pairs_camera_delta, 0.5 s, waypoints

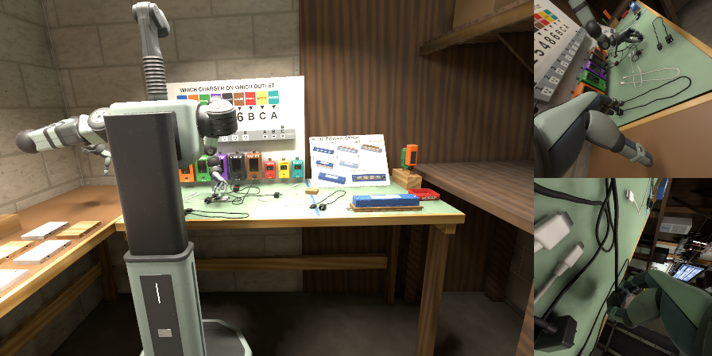R -239 85 1267, -32 86 -40, 87 9 -48, 19, tips 13 24 104, 20 56 105, 6 56 105, -8 34 52. L -728 -27 1310, 5 96 26, -92 15 -36, 81, tips 13 10 103, 18 -89 104, 3 -90 105, -11 -90 102. Base. Camera 447, -5 -97 -25

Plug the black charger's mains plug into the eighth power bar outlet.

R: position x=+46 y=-82 z=-52 rotation rx=-4.0 ry=-17.1 rz=+3.9 grip=-15 thumb thumb_x=+2 thumb_y=+27 thumb_z=-11 index index_x=-2 index_y=-14 index_z=-5 middle middle_x=-1 middle_y=-13 middle_z=-6 ring ring_x=+0 ring_y=+0 ring_z=-3 | L: position x=+0 y=+0 z=-1 rotation rx=-0.1 ry=-0.3 rz=+0.0 | base forward=+0 left=+0 turn_left=+0.0
